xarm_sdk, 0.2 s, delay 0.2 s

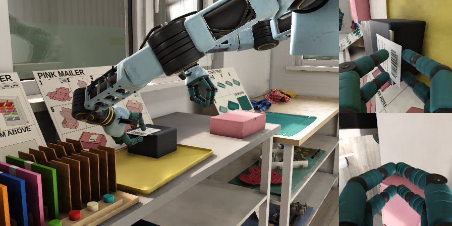R 457 -120 140, -50 1 -86, 86 -1 -50, 0, tips 18 -6 131, 19 7 131, -19 9 130, -19 -4 130. L 528 197 85, -1 -87 -50, 1 50 -87, 16, tips 18 16 131, 19 -17 131, -19 -16 131, -19 17 131. Base. Camera -138 1003 344, 55 -81 -19, -83 -56 0
right.set_servo_cartesian([457.3, -119.8, 140.0, -149.8, 0.0, 89.0])
right.set_gripper_position(0)
right.move_thumb(18.4, -5.7, 130.8)
right.move_index(18.6, 7.2, 130.8)
right.move_middle(-18.6, 8.7, 130.3)
right.move_ring(-18.6, -4.4, 130.2)
left.set_servo_cartesian([528.4, 197.4, 85.1, -120.0, -0.1, 179.3])
left.set_gripper_position(124)
left.move_thumb(18.5, 15.9, 131.4)
left.move_index(18.6, -16.6, 130.9)
left.move_middle(-18.6, -16.4, 131.1)
left.move_ring(-18.6, 16.9, 131.3)
base.move(0.0, 0.0, 0.0)

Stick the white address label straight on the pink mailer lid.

right.set_servo_cartesian([457.3, -119.5, 140.1, -149.8, 0.1, 89.0])
right.move_thumb(18.4, -4.7, 129.8)
right.move_index(18.6, 4.2, 128.7)
right.move_middle(-18.6, 4.8, 129.0)
right.move_ring(-18.6, -0.6, 129.0)
left.set_servo_cartesian([529.7, 196.8, 84.0, -120.2, 0.3, 179.8])
left.set_gripper_position(12)
left.move_thumb(18.5, 6.8, 131.5)
left.move_index(18.6, -10.5, 130.9)
left.move_middle(-18.6, -9.0, 131.0)
left.move_ring(-18.6, 9.4, 131.2)
